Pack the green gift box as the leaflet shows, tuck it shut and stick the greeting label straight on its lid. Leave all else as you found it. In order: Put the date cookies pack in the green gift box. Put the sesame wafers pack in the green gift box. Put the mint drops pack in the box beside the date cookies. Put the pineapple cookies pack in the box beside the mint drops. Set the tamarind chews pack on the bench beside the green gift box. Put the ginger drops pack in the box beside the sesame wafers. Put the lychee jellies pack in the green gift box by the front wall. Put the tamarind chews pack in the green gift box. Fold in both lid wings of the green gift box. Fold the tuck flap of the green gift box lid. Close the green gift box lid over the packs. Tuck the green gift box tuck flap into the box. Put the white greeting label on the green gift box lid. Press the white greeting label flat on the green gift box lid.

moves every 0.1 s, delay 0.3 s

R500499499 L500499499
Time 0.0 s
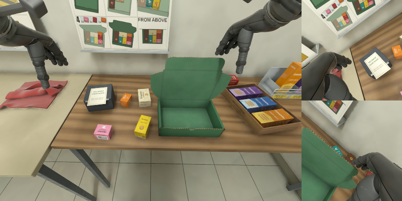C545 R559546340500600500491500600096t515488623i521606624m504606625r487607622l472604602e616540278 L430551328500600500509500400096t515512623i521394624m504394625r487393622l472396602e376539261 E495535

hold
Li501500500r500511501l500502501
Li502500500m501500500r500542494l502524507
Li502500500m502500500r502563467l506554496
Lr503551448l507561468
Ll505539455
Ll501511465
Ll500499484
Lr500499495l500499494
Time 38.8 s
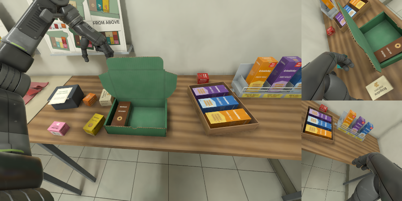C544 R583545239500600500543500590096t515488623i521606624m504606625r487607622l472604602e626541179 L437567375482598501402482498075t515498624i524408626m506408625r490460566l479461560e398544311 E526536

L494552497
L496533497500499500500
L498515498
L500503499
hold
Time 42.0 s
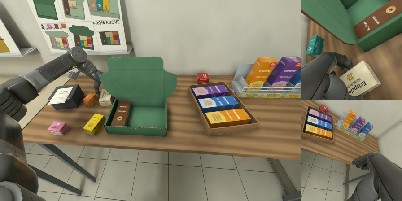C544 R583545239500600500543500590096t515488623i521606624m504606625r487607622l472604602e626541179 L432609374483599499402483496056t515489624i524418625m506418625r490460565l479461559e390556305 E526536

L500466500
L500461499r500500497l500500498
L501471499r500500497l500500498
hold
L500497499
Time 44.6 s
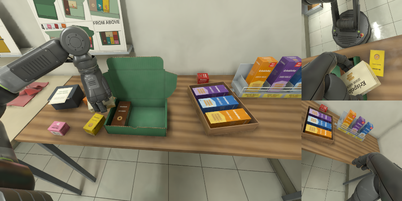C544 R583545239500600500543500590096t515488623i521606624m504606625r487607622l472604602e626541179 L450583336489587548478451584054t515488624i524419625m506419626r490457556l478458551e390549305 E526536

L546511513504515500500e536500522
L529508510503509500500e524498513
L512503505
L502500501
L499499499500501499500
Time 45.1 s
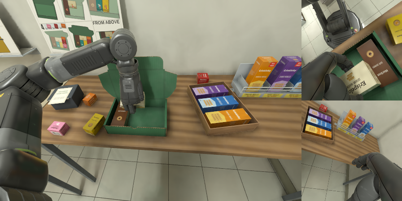C544 R583545239500600500543500590096t515488623i521606624m504606625r487607622l472604602e625541179 L477588341503583555506445583054t515488624i524419625m506419626r490457556l478458551e409549319 E526536

L499499499
hold
L499500500
L498505501
L498512503
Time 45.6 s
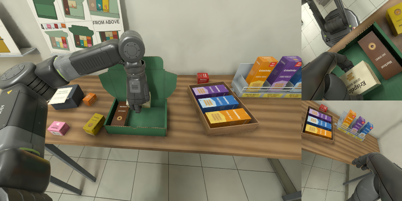C544 R583545239500600500543500590096t515488623i521606624m504606625r487607622l472604602e626541179 L479589342505583555508444583054t515488624i524419625m506419626r490457556l478458551e410549319 E526536

L498518502
L499521501
L499522499
L499522499
L499519501
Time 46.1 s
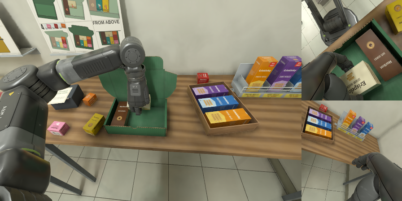C544 R583545239500600500543500590096t515488623i521606624m504606625r487607622l472604602e626541179 L479595343505583555508444583054t515488624i524419625m506419626r490457556l478458551e409551319 E526536

L498516502
L497511503
L496507503t501489499i500505500m500507499
L497502503t500496500i500502500m500502500
Lt500501500i500499500m500499500
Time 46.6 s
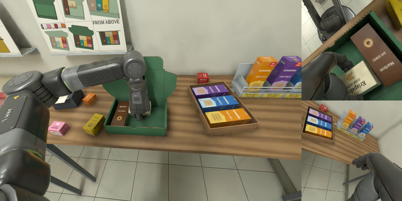C544 R583545239500600500543500590096t515488623i521606624m504606625r487607622l472604602e626541179 L478605344505583555508444583054t515488624i524419625m506419626r490457556l478458551e408555318 E526536

L499499500t500501500i500499500m500499500
Lt500502500i500498500m500498500
Lt500502500i500498500m500498500
Lt500504500i500496500m500496500
Li500497500m500497500
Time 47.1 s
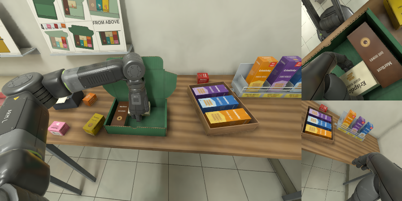C544 R583545239500600500543500590096t515488623i521606624m504606625r487607622l472604602e626541179 L477606344505583555508444583058t515490624i524417626m507417626r490457556l478458551e408556318 E526536

L500498499
L500495499r500501502l500501501
L500491499t500499500r500502504l500501504
L499492500r500503505l501502506
Lr500501506
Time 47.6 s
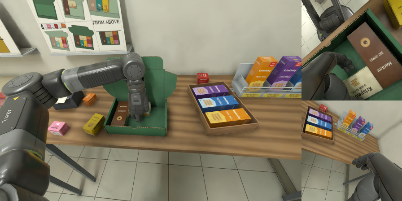C544 R583545239500600500543500590096t515488623i521606624m504606625r487607622l472604602e626541179 L478605344505583555508444583065t515494624i524413626m507413626r490457556l478459551e408555318 E526536

Ll500500502
Lr500499503l500500502
Lr500500502
Lr500500502l501501503
hold
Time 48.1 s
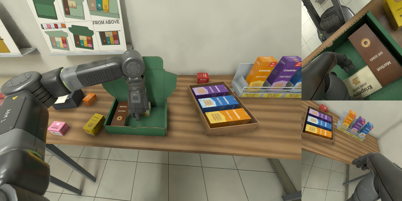C544 R583545239500600500543500590096t515488623i521606624m504606625r487607622l472604602e626541179 L477603344505583555508444583064t515493624i524413626m507413626r490459563l478460557e408555318 E526536

Lr500501501
L499500499
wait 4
Ri501500500r500492501l500499501
Ri502500500m501500500r500462496l502480507
Ri502500500m502500500r502437471l505448498
Rm502500500r502447450l507438471
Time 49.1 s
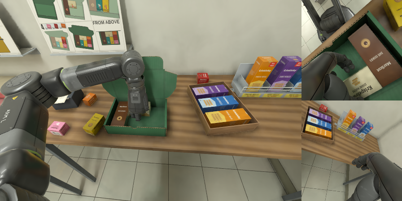C544 R583545239500600500543500590096t515488623i521606624m504606625r487607622l472604602e626541179 L477603344505583555508444583064t515493624i524413626m507413626r490460566l479461560e408555318 E526536

Rr502474452l505459452
Rr501496473l502486462
Rl500500483
hold
Rr500500499l500501498 L500495500
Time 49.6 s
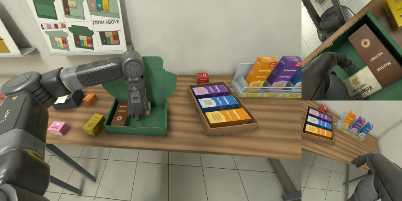C544 R583545239500600500543500590096t515488623i523606624m506606625r489540572l479538569e626541179 L477603344505583555508444583064t515493624i524413626m507413626r490460566l479461560e408555318 E526536

Rr500500499l501501499 L500488500
Rl501501499 L500478500e500489500
L499469499
L498463497497493500500
L494461492493481500500
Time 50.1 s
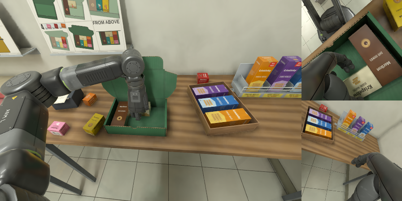C544 R583545239500600500543500590096t515488623i523606624m506606625r490540566l479539560e626541179 L477601344505583555508444583064t515493624i524413626m507413626r490460566l479461560e408553318 E526536

L492461490489470499500
L490462490487465498500
L490463494487464496500e493487495
L490465496487464494500
L490466499488463492500
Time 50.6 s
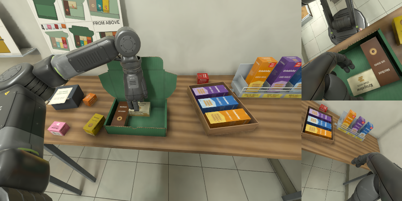C544 R583545239500600500543500590096t515488623i523606624m506606625r490540566l479539560e625541179 L475584341492588546484453587064t515493624i524413626m507413626r490460566l479461560e408547318 E526536

L490468500488464491500
L490468500489464490500
L489469500491464489500
L489470500493463488500
L488470500494464487500
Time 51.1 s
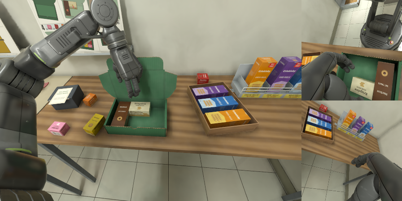C544 R583545239500600500543500590096t515488623i523606624m506606625r490540566l479539560e626541179 L470568339484597517430476568064t515493624i524413626m507413626r490460566l479461560e402544314 E526536

L488469500496463487500e470499476
L488469499497464487500
L488467499499464487500
L487466500501464486500
L487467501502467488500
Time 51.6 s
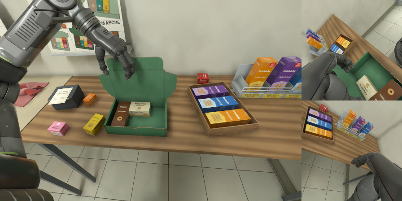C544 R583545239500600500543500590096t515488623i523606624m506606625r490540566l479539560e626541179 L465553339499600501401499514064t515493624i524413626m507413626r490460566l479461560e389544304 E526536

L489472502502473490500
L494481502502482494500
L498491501
L500497500
L500499500500500500500
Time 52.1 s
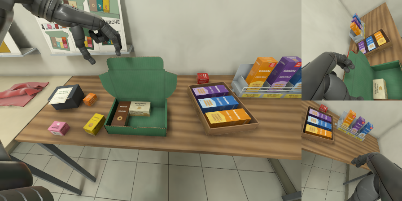C544 R583545239500600500543500590096t515488623i523606624m506606625r490540566l479539560e626541179 L460538340518598507409519463064t515493624i524413626m507413626r490460566l479461560e381545295 E526536

hold
hold
B500500506
B501500515
B503499526
B504499537
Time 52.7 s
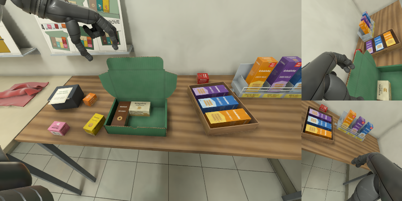C544 R583545239500600500543500590096t515488623i523606624m506606625r490540566l479539560e626541180 L460537340519598509411521459064t515493624i524413626m507413626r490460566l479461560e380545294 E526536

B504499547
B505499554
B506498562
B506498570
B506499575
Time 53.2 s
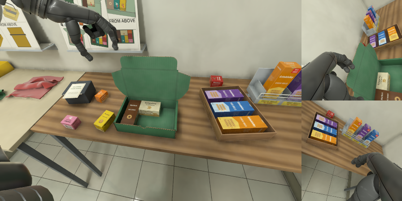C544 R583545239500600500543500590096t515488623i523606624m506606625r490540566l479539560e627541182 L460537340519598509411521459064t515493624i524413626m507413626r490460566l479461560e379545292 E526536

B507499578
B508498579
B508498580
B507499579
B507499576
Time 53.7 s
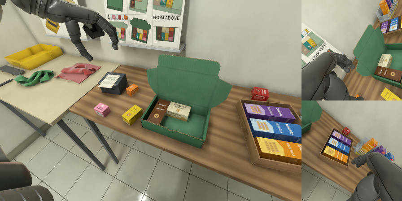C544 R583545239500600500543500590096t515488623i523606624m506606625r490540566l479539560e627541183 L460537340519598509411521459064t515493624i524413626m507413626r490460566l479461560e379545292 E526536

B506498573
B506498567
B505499560
B505499551
B504499542
